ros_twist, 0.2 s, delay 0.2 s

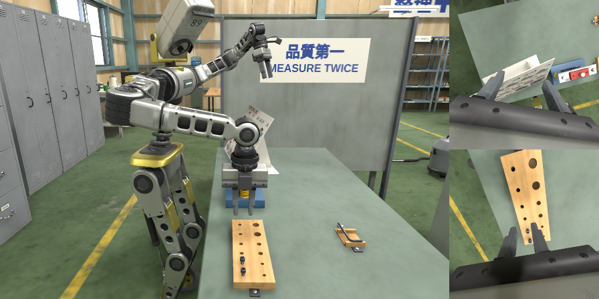R 393 -473 138, -1 0 -100, 99 17 -1, 27. L 415 254 439, 28 -9 -96, -29 -96 1, 74. Base. Camera 463 -1130 509, -17 94 -30, 98 18 0

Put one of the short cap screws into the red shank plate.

right_twist: {linear: {x: 0.014, y: -0.090, z: -0.108}, angular: {x: 0.00, y: 0.00, z: 0.00}}
right_gripper: {position: 0.027}
left_twist: {linear: {x: 0.000, y: 0.000, z: 0.000}, angular: {x: 0.00, y: 0.00, z: 0.00}}
left_gripper: {position: 0.074}
cmd_vel: {linear: {x: 0.000, y: 0.000}, angular: {z: 0.00}}
